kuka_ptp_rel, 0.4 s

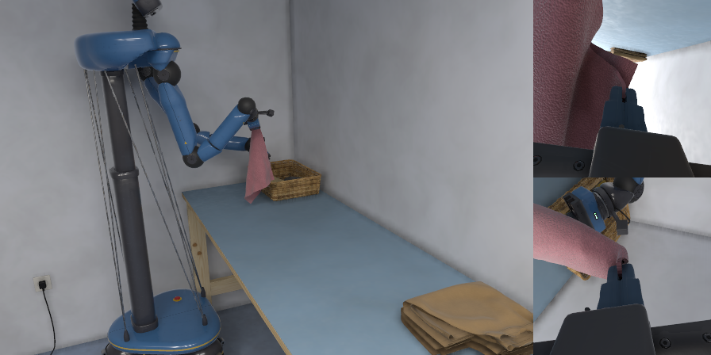R joints 27 7 131 64 -109 -151, 469 -204 422, 46 72 -52, 6 57 82, 3. L joints -20 24 57 70 -70 87, 532 -157 198, -3 -93 -37, 100 -3 0, 3. Torso joints 843. Base. Camera -343 -2194 788, 38 88 -28, 91 -41 -5

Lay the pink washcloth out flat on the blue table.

R: PTP_REL {A1 -0.91, A2 -0.72, A3 0.98, A4 -2.24, A5 0.76, A6 3.53}
R: GRIP(0.0)
L: PTP_REL {A1 0.65, A2 -2.10, A3 5.79, A4 -3.51, A5 -1.21, A6 1.21}
L: GRIP(0.3)
